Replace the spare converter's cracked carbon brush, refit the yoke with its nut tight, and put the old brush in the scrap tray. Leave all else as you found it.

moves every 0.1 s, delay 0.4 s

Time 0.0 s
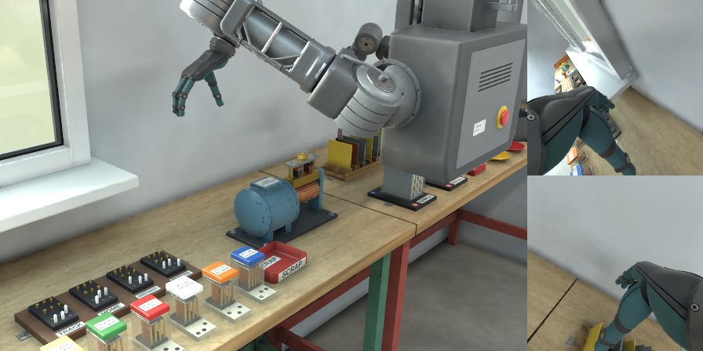C520 R556604706496600500430497572096t515488623i521606624m504606625r487607622e655595670 L463585610500600505584497555096t515512623i521394624m504394625r487393622e480517534

hold
R500498500 L500499500
R500495500e500495500 L500495500e500495500
R500489500e500489500 L500489500e500489500
R500484500e500483500 L500483500e500483500
R500480500e500480500 L500480500e500480500
R500475500e499477501 L500475500e500477500
R500472500e498476501 L500472500e501476499
R500475500e499477501 L500475500e500477500
R500479500e500478500 L500478500e500478500
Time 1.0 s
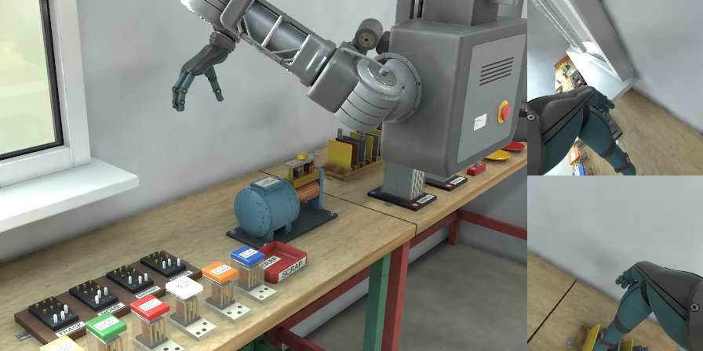C520 R556600706496600500430497572096t515488623i521606624m504606625r487607622e655591670 L463581610500600505584497555096t515512623i521394624m504394625r487393622e480513534

R500479500e500478500 L500479500e500478500
R500478500e500478500 L500478500e500478500
R500477500e500478500 L500478500e500478500
R500479500e500478500 L500479500e500478500
R500478500e500478500 L500478500e500478500
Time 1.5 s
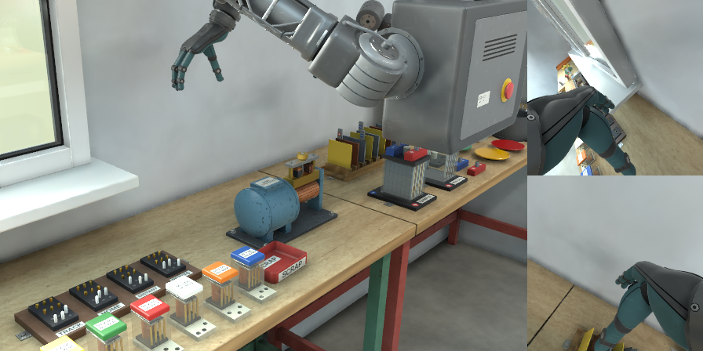C520 R556587706496600500430497572096t515488623i521606624m504606625r487607622e655579671 L463568610500600505584497555096t515512623i521394624m504394625r487393622e480501533

R500479500e500478500 L500479500e500479500
R500478500e500479500 L500478500e500479500
R500480500e500479500 L500480500e500479500
R500479500e500479500 L500478500e500479500
R500480500e500479500 L500480500e500479500
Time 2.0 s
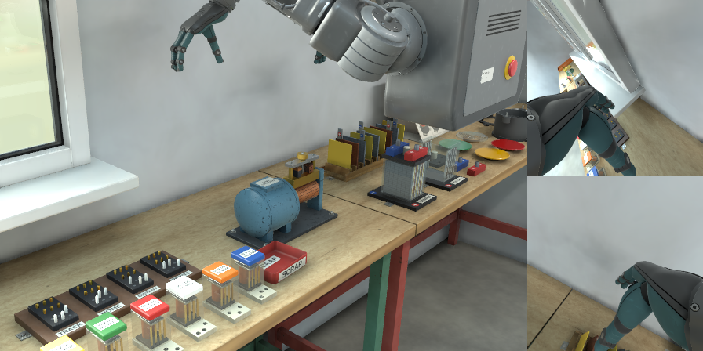C520 R556574706496600500430498572096t515488623i521606624m504606625r487607622e655566671 L463556610500600505584497555096t515512623i521394624m504394625r487393622e480488533

R500480500e500479500 L500480500e500479500
R500479500e500479500 L500479500e500479500
R500479500e500479500 L500479500e500479500
R500478500e500479500 L500479500e500479500
R500479500e500479500 L500480500e500479500
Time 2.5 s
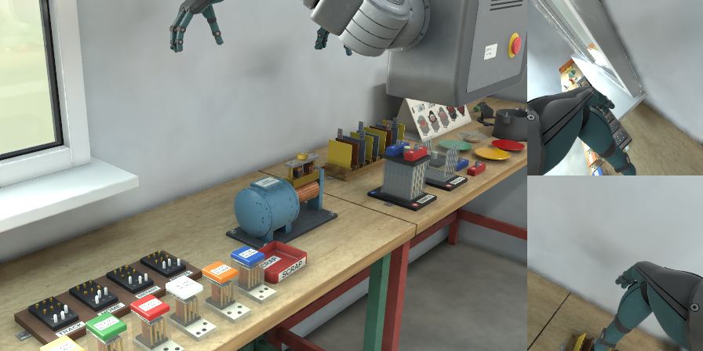C520 R556565706496600500430497572096t515488623i521606624m504606625r487607622e655557671 L463546610500600505584497555096t515512623i521394624m504394625r487393622e480479533

R500479500e500479500 L500479500e500479500
R500482500e501480499 L500482500e499480501
R500486500e502482498 L500486500e499482501
R500492500e501488498 L500492500e499488501
hold
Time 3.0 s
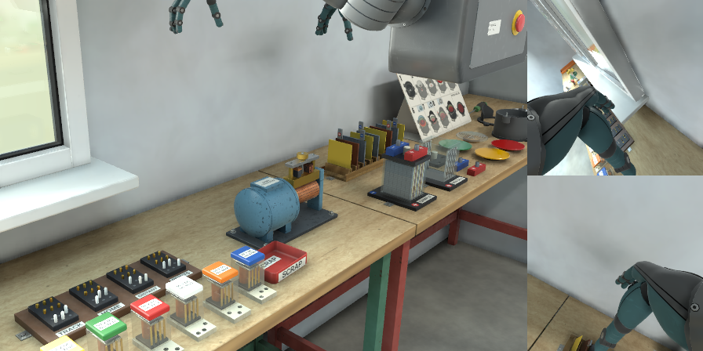C520 R556554706496600500430497572096t515488623i521606624m504606625r487607622e655546671 L463535610500600505584497555096t515512623i521394624m504394625r487393622e480468533

L500499500
hold
hold
hold
B500498500
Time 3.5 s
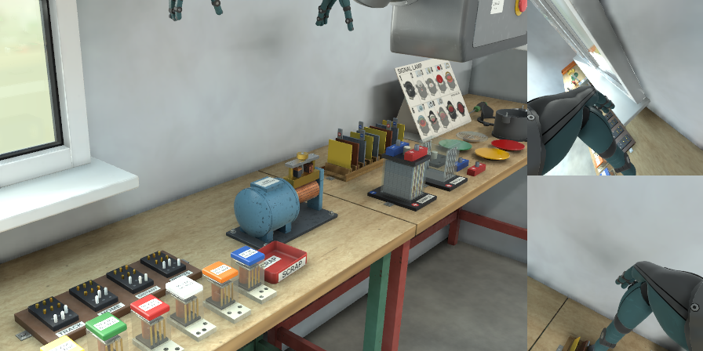C520 R556548706496600500430498572096t515488623i521606624m504606625r487607622e655539670 L463530610500600505584497555096t515512623i521394624m504394625r487393622e480461534

B500488500
B500473500
B500457499
B500447499
B500446499
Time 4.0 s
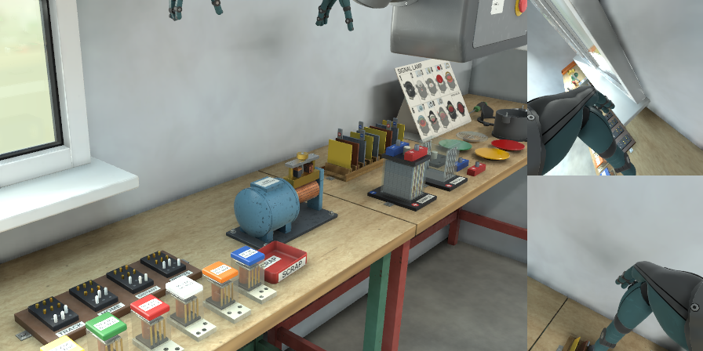C520 R556548706496600500430497572096t515488623i521606624m504606625r487607622e655539670 L463529611500600505584497555096t515512623i521394624m504394625r487393622e480461534

B500452500
R499500499 B500465500
B500482500
hold
hold
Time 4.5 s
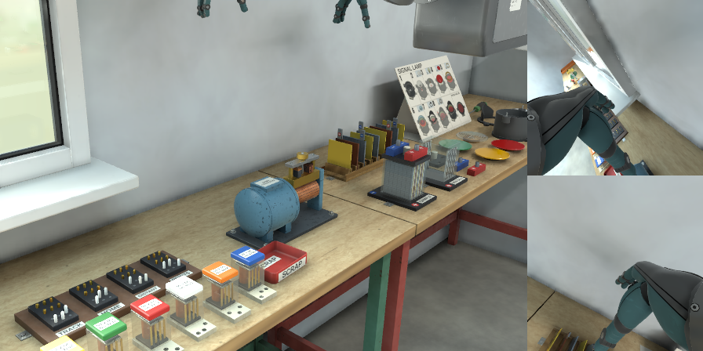C520 R572548724496600500431497572096t515488623i521606624m504606625r487607622e670539685 L479529628500600505584497555096t515512623i521394624m504394625r487393622e494461549

hold
hold
hold
R497505496501496501500t500503501i500497501m500496500r500497500 L502504507504499495500t500497501i500503501m500504500r500504500
R493511491502490502500t500512501i500488501m500488500r500488500 L505510515508498490500t500489501i500512501m500512500r500512500
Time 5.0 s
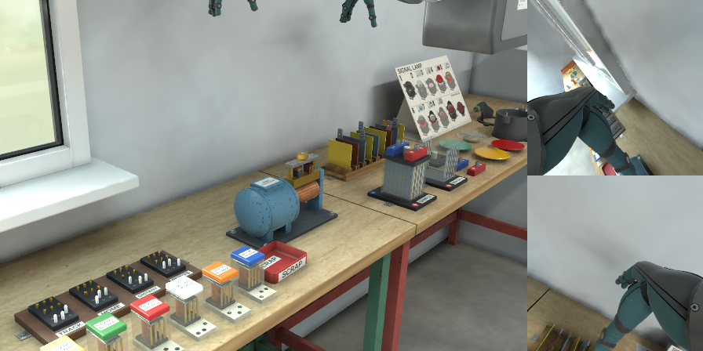C520 R577548728496600500430498572096t515488623i521606624m504606625r487607622e676539692 L484529633500600505584497555096t515512623i521394624m504394625r487393622e501461556

R487520484503483503500m500488500r500488500 L509517527514496482500t500488501m500512500r500512500
R482528479504477504500t500513500i500488500m500488500r500489500 L515520537519496475500t500487500i500512500m500512500r500512500
R478535474505470504500t500511500i500490500m500488500r500488500 L524521546523497469500t500489500i500510500m500512500r500512500e487532503
R475539470507466505500t500512500i500488500m500488500r500488500 L533518550524500465500t500488500i500512500m500512500r500512500e488535505
R474541470508465505500t500513500i500489500m500488500r500488500 L540513551524503463500t500487500i500511500m500512500r500512500e489540506
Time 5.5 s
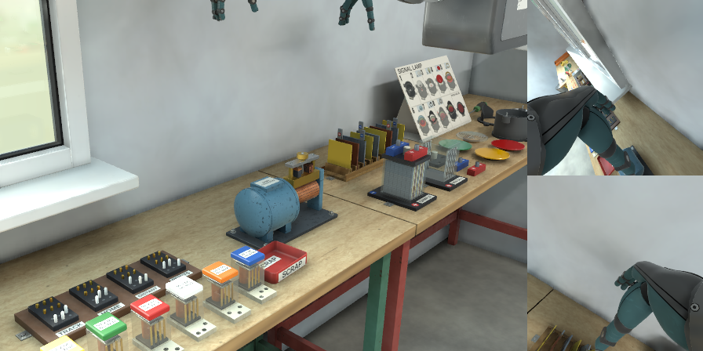C520 R575551726494600501424495565088t515495625i521598626m504599625r488599622e677540691 L485532637509599512582486555089t515505625i521402626m504401625r487401622e499463556

R474542469509465504500t500504500i500499500m500499500r500495500 L545508548524508463500t500495500i500501500m500501500r500504500e491544509
R474541469510465504500t501515498i500494499m500496499r500495500 L551503542525513464500t501485498i500506499m500503499r500504500e493549508
R474541469511465504500t500501500i500498500m500499500 L554499535526518465500t500501500i500501500m500501500r500503500e497551509
R474541469512466503500t501513498i500490499m500494499e478515496 L552494522528522467500t500488498i500509499m500506499
R473541469513466502500t499496500i500499500m500497500 L548491511531525470500t499503500i500501500m500503500
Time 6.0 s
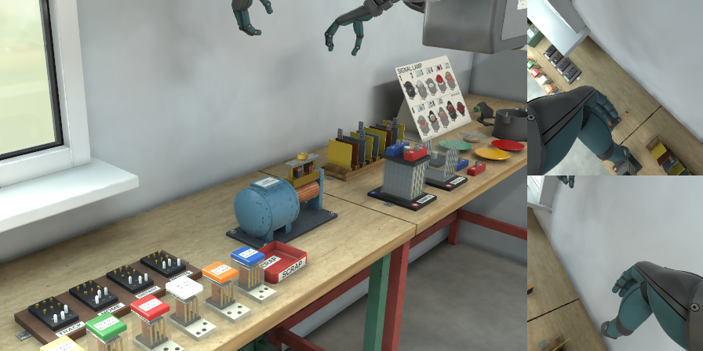C520 R562569712485599507402484515053t515513624i521581626m504581625r488582622e679546686 L502540662559567546555426538053t515487624i521419626m504419625r488419622e493480559

R473540469513466502500t500497500m500498500 L540487498534525474500t500492499i500505500
R474542469514466501500t499494501 L534489489537524478500t500505501i500498501
R477537472513470501500 L526488479540522481500e511559493
R480530477512475501500 L520489474542520484500i500498500e516560493
R486522484509481500500 L513493468543516487500e520559491
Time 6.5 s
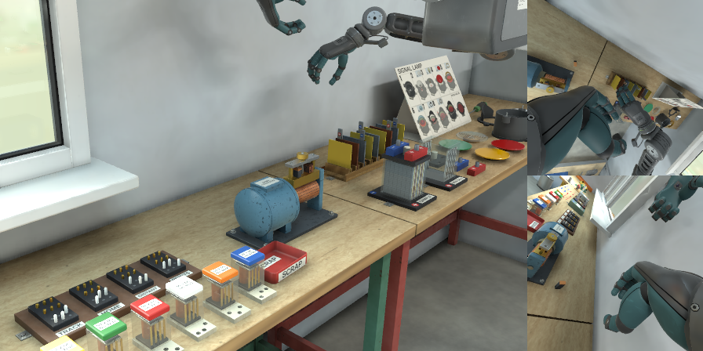C520 R548590696473595514414483453040t515521623i521575625m504577625r488578622e670553684 L529536675595502532508402483041t515479623i521424625m504422625r488422622e492504563

R491515489506488500500 L508496463545513489500e519550489
R495507495503494500500 L502502459546510491500t500501500
L500507457547508494500e521541487
L498513456548505496500e523538486
L499518456548503498500
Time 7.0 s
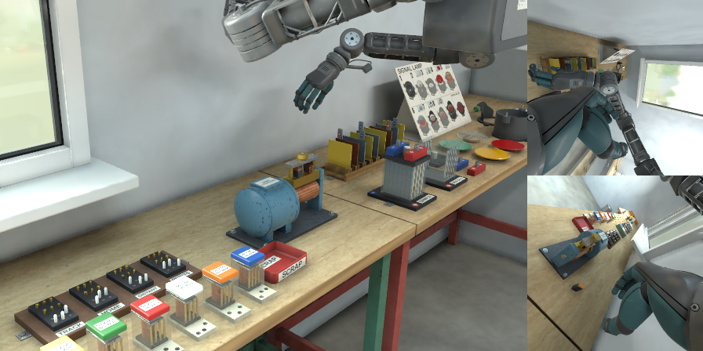C520 R538606684465592518443495418046t515516624i521577625m504577625r488578622e655559682 L540529661594469485468439428045t515483624i521423625m504422625r488422622e498534560

L499525456548502501500
L500531456547501505500
L502536459546500508500
L504542462545500512500e505510476
L505549467544502517500e501505477
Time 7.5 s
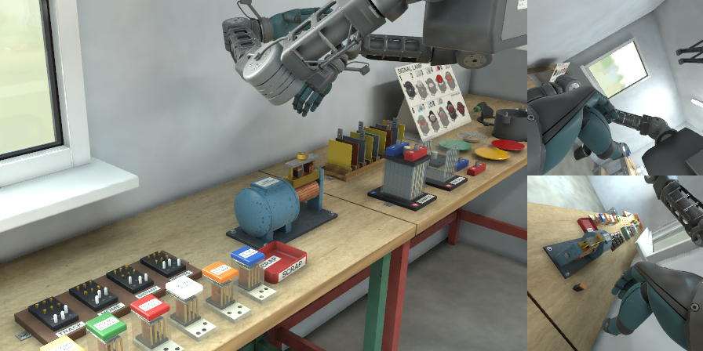C520 R538607683464592518446496416046t515516624i521577625m504577625r488578622e653559681 L540536637589490455457512411046t515484624i521423625m504422625r488422622e508553552

R500500500 L505554471542504522500e500503477
L504558480537506528500e500502481
L501560489533507533500e497499484
L494558502526507539500
L487552513520505542500
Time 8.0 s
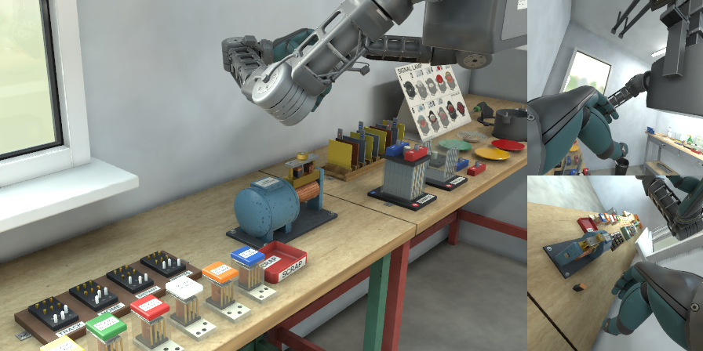C520 R537607683464592518446496416046t515516624i521577625m504577625r488578622e653559681 L542559618583543466445562444046t515484624i521423625m504422625r488422622e513561540

L482540521515503541500
L480528524511500536500
L483517520508499527500
L488510514505499517500
L494505507502499509500
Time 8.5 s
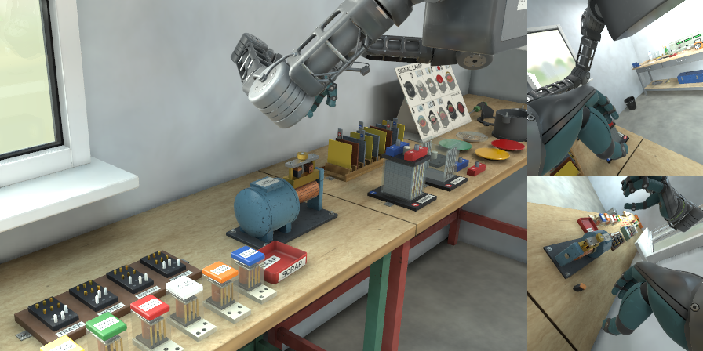C520 R538607683464592518446496416046t515516624i521577625m504577625r488578622e653559681 L537590618534593490408532478046t515484624i521423625m504422625r488422622e512560534

L498502502501499503500
L500500500
hold
L500501500500501500500t500502500i500498500m500499500r500498500
L500505500500506500500
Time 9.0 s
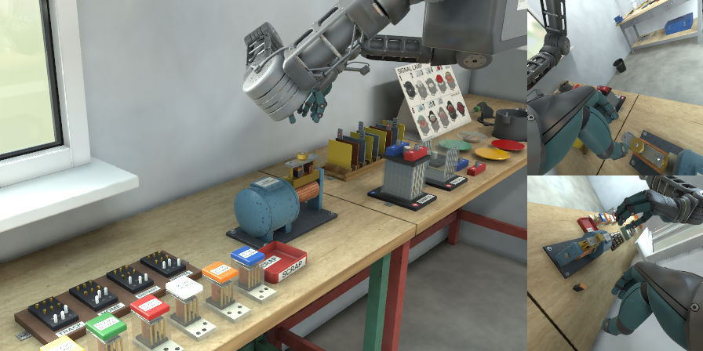C520 R538607683464592518446496416046t515516624i521577625m504577625r488578622e653559681 L529597626500600500402500479046t515484624i521423625m504422625r488422622e509557537

L500510500500513500500
L499516500500522500500
L499522499500529500500
L499525499500533500500
L499525499500534500500
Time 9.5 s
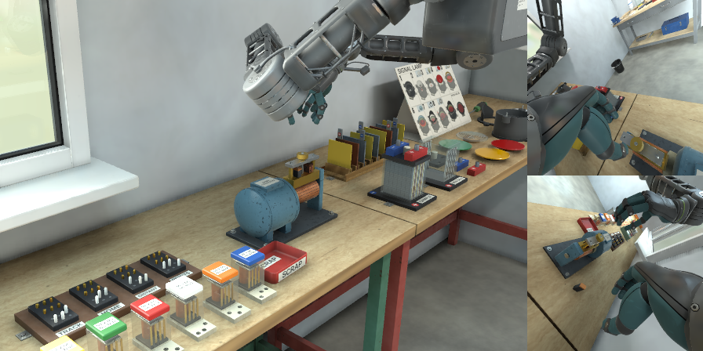C520 R538607683464592518446496416046t515516624i521577625m504577625r488578622e653559681 L529598626500600500401500484049t515485624i521421625m504421625r488421622e509557537

L499525499500534500500
L499524499500532500500e498488526
L499521499501528500500e497487522
L498517500501522501500
L500514500500517500500
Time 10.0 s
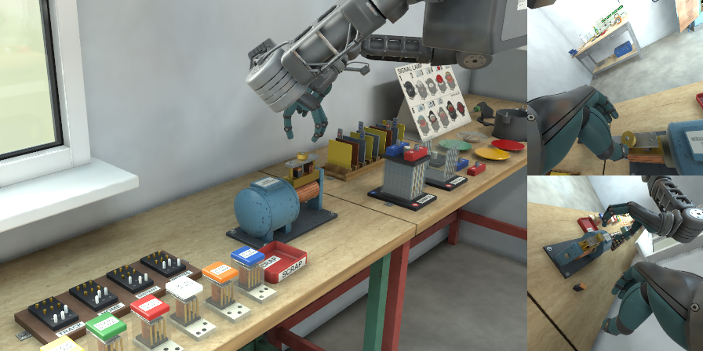C520 R538607683464592518446496416046t515516624i521577625m504577625r488578622e653559681 L528611625500600500409500542049t515485624i521421625m504421625r488420622e511556552

L501512500500513500500
L499506500500507500500
hold
L500500500
hold
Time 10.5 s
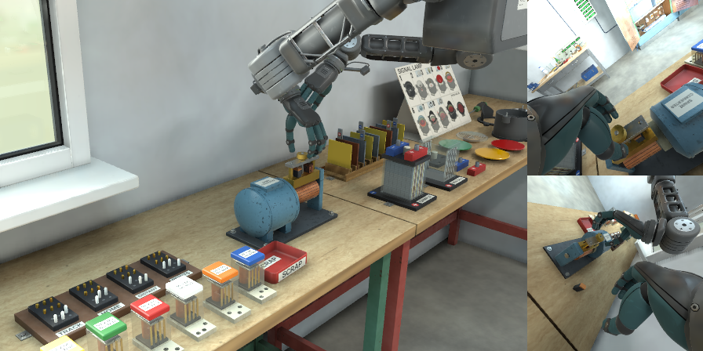C520 R538607683464592518446496416046t515516624i521577625m504577625r488578622e653559681 L528619625500600500430501571049t515485624i521421625m504421625r488420622e511553560

Lt500494500i500506500m500505500r500506500
Lt500487500i500512500m500511500r500512500
L500500501i500512500m500511500r500512500
Lt500496500i500504500m500504501r500505500
L500500501t501492498i500505499m500502500r500505500
L500500501t502480494i500511497m500505498
Lt503469488i499518494m500509496r500505500
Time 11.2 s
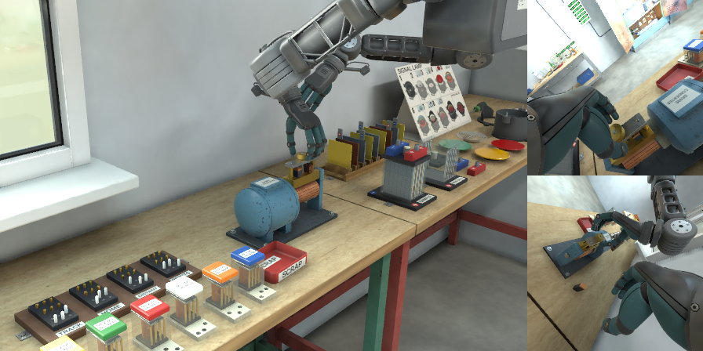C520 R538607683464592518446496416046t515516624i521577625m504577625r488578622e653559681 L528620625500600500433500574034t515478624i521429625m504428625r488428622e511553561

L501500501t503469488i499518494m500509497
L501500500500499500500i499518494m500510497r500503500
L502500500500495500500i499518494m501510497
L502500500500489500500t502472489
L502500500500474500500t501476491i499515495m501509497
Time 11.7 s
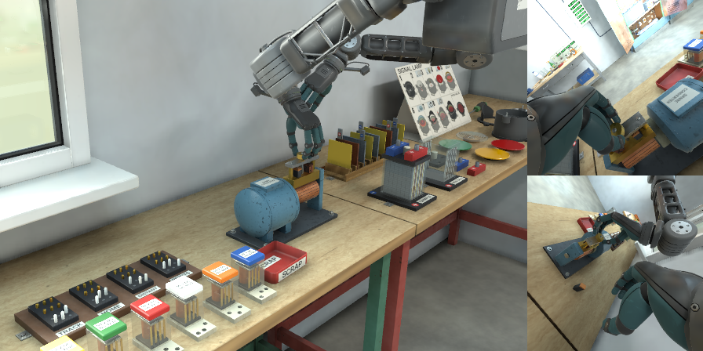C520 R538607683464592518446496416046t515516624i521577625m504577625r488578622e653559681 L528620626500600500433500574021t516470623i521435625m504433625r488435622e512552562

L502500499500459500500t501479493i499512496m500508498
L502500499500448500500t500482494i499511497m500507498
L502499499500443500500t500484495i499510497m500506498
L501499500500441500500t500488496i499508498m501505498
L501499500500441499500t500491497i499506498m501504498e503508444
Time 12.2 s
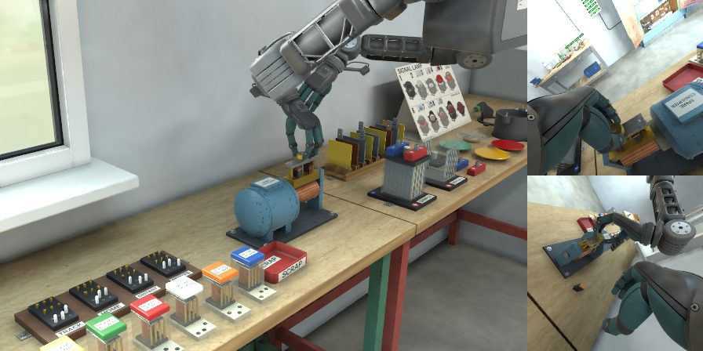C520 R537607683464592518446496416046t515516624i521577625m504577625r488578622e653559681 L528620626500600499421500561020t516469624i521435625m504433625r488438622e511554559

L500499501500441500500t500493498i499505499m500504499
L500500500500441500500t500492498i499506498m500504499
L500500501500443500500t501486496i499510497m500506498
L499500501500445500500t501481494i499513496m501508498
L499500501499446500500t502480493i499513496e532517473
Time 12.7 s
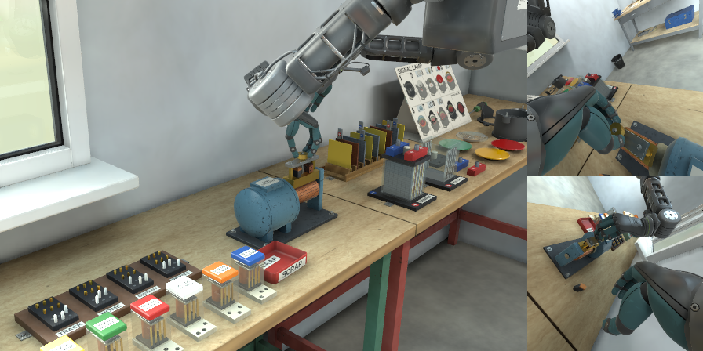C520 R538607683464592518446496416046t515516624i521577625m504577625r488578622e653559681 L529620625500600500405500468022t515470624i521435625m504432625r488438622e512560534

L499500501499446500500
L499500501499444500500t501481494m500508497
L498501501499442501500t501482494
L498501501499441501500t500485496i499511497
L497501500499440501500t500484495i499512497
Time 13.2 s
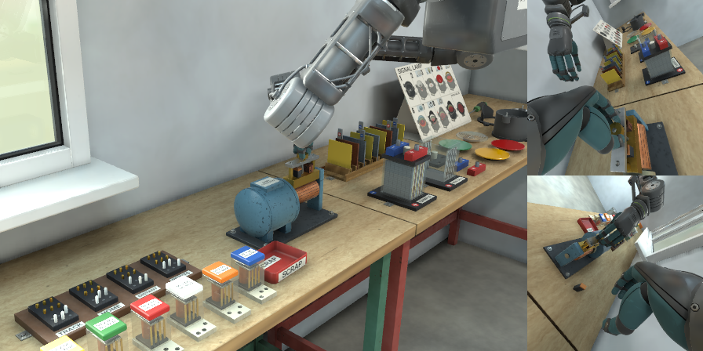C520 R538607683464592518446496416046t515516624i521577625m504577625r488578622e653559681 L530620625500600500474500403021t516469623i521434625m504432625r488438622e521565513

L497502499498440501500t499485495i499511497m500507498e555518536
L498502499498440501500t499485495m500506498e521509542
L497502499498441501500t499487496e509505548
L497502498498441501500
L499502498498455500500i500509497m501504499e524500544
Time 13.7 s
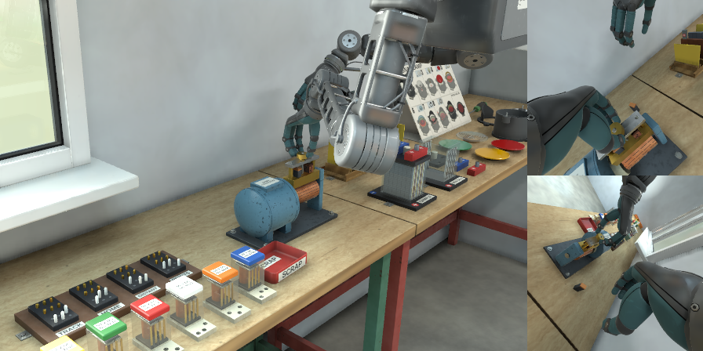C520 R538607684465592518446496416046t515516624i521577625m504577625r488578622e653559681 L530620627501600501568500427021t516470624i521435625m504433625r488438622e554579517

L500502498498478500500t498484495
hold
hold
L500502497499502500500t499484495m500505499
L500501498499511500500t499492498i499504499m500502499
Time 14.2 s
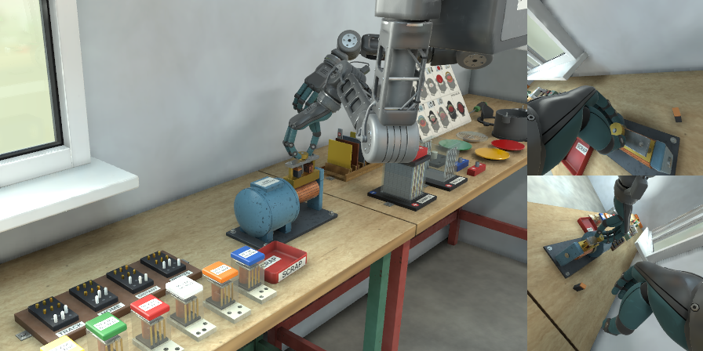C520 R538607684465592519446496416046t515516624i521577625m504577625r488578622e653559681 L529620627500600502599500517021t516471624i521435625m504433625r488438622e567582540

L501501498499522500500t500501500i500499500m500499500
L501501498499538500500t500503500i500498500m500498500r500497500
L501501498500550500500t499504500i500496500m500495500r500495500e460496454
L502500498500557500500t498507500i500494500m500494500r500489500
L502499499501559500500t498506500i499494500m500497500
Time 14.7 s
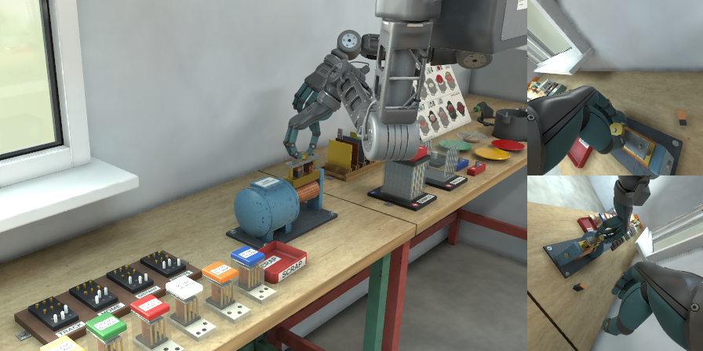C520 R538607684464592518446496416046t515516624i521577625m504577625r488578622e653559681 L529620627500600501599500517022t516471624i522436625m504433625r488438622e566582540

L502499500501559500500t499504500i499496500m500499500e439475462
L501499499501559500500
L500499498501559499500
L500500498501558499500
L498500498501555499500
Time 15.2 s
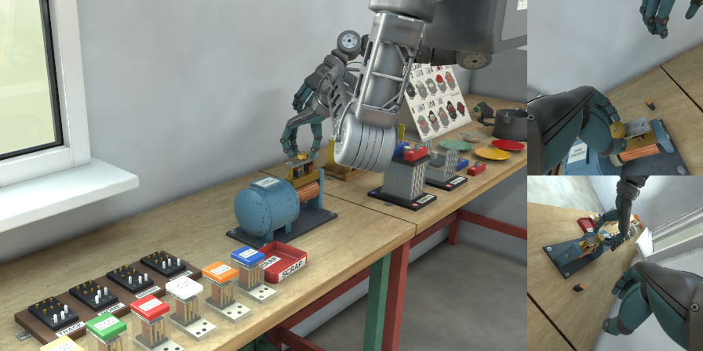C520 R538607683464592518446496416046t515516624i521577625m504577625r488578622e653559681 L530620626500600500580500440035t516478624i522429625m504427625r488429622e548579520

L498499499501551499500
L498499499501549499500
L498499499501548499500e464469529
L497500500501549499500e470473535
L494499500501552500500
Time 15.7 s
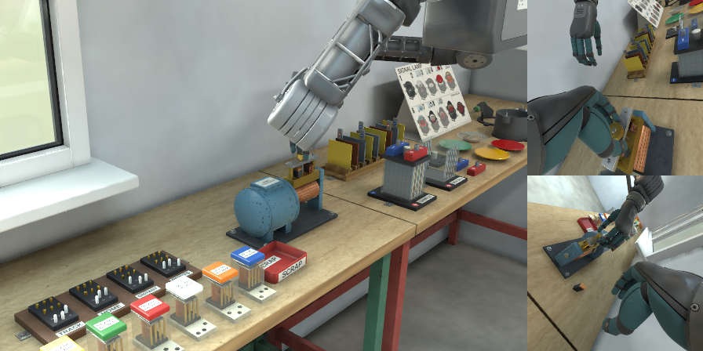C520 R538607683464592518446496416046t515516624i521577625m504577625r488578622e653559681 L530620625499600499494499400037t515479624i521427625m504427625r488427622e518562513

L497500500501556499500
L498500500501558499500
L497500501501558500500
L498500502500558500500e504491556
L498500502500557500500
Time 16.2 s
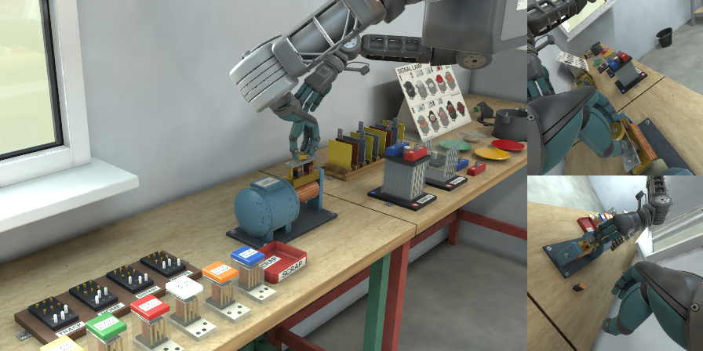C520 R537607683464592518446496416046t515516624i521577625m504577625r488578622e653559681 L529620625499600500420499440037t515479624i521427625m504427625r488427622e503550527

L497499502500557500500
L498500501500551500500
L499500501500531500500
hold
L498500499500501501500
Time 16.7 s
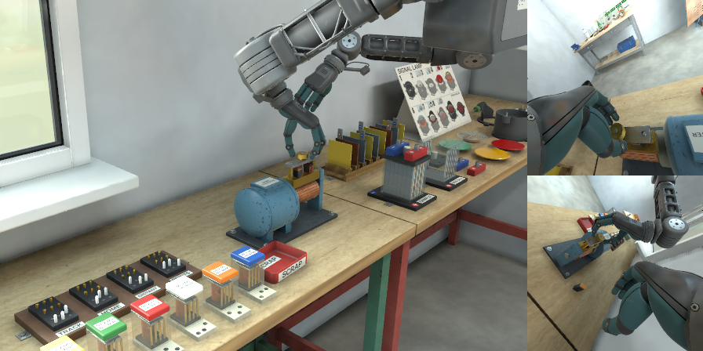C520 R538607683464592518446496416046t515516624i521577625m504577625r488578622e653559681 L529620626500600500407500536037t515479624i521427625m504427625r488427622e504548553

hold
hold
Lt500495500i500507500m500504500r500505500
Li500509500
Li500504500m500504500r500505500
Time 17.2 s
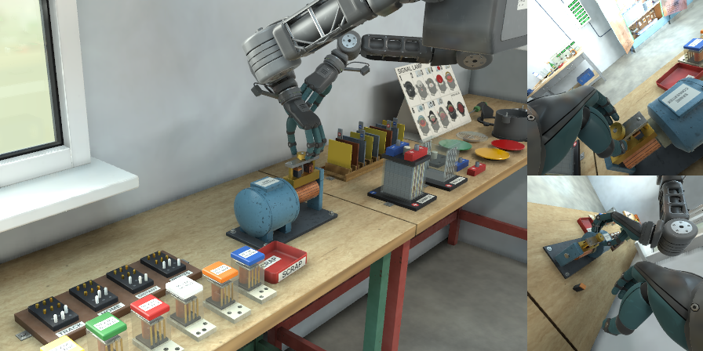C520 R538607683464592518446496416046t515516624i521577625m504577625r488578622e653559681 L528620626500600500433500574037t515479624i521427625m504427625r488427622e507546564

L500500500500498500500t499497500i500504500m500504500r500505500
L499500500500495500500t499497500i500499500m500504500
L499500500500489500500
L500499500500474500500t500496499i500503499m500501499r500504500e493502482
L500499499499459500500t502483495i500511497m500505498r500503500
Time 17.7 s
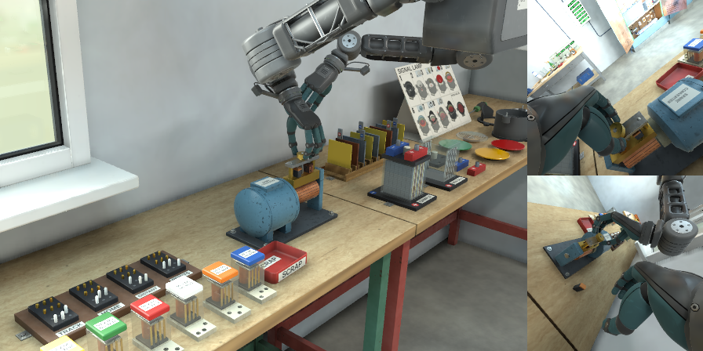C520 R538607683464592518446496416046t515516624i521577625m504577625r488578622e653559681 L528620626500600500433500574028t516475624i521433625m504431625r488432622e507545564

L500500498499449500500t503472489i499518494m500508496
L501500498500444500500t505469488i499519494m500510497
L502499498500441500500i499519494m500511497r500501500e493505443
L502499499500440499500
L502499499500442499500t505474490i499517495m501510497
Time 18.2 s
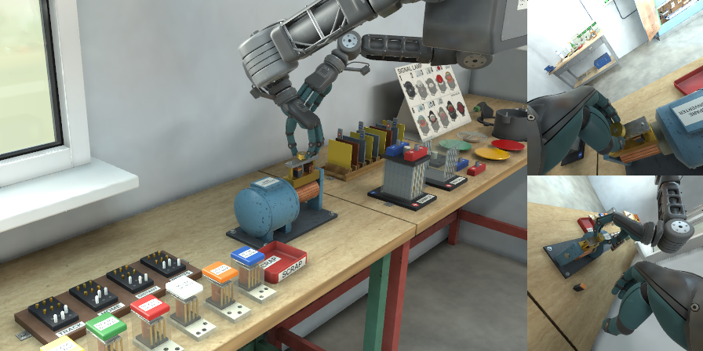C520 R538607683464592518446496416046t515516624i521577625m504577625r488578622e653559681 L528620626500600500412500547024t514472624i521433625m504433625r488437622e505547557

L502499499500443499500t504479493i498514496m501508497
L503499500500446500500t503485495i498511497m501506498e517515455
L503499500500448500500t503488496i498509497m500505498e535532459
L502500500500448500500t502490497i499508497m500504498e545538466
L502500501500449500500t502492498i500507498
